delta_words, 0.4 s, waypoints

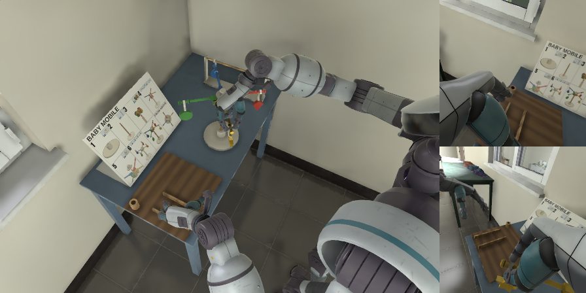R 58 958 720, 9 94 -33, -97 0 -24, 5, tips 22 41 153, 23 78 155, 9 55 84. L -106 1029 435, 5 72 69, 97 -19 12, 119, tips 21 14 152, 30 -130 154, 6 -130 154. Base. Camera 1251, 1 84 55, 100 -2 0

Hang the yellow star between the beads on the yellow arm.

R right 0 open 2t500498500i500501500m500499501 L right 0t500500500 B500500500
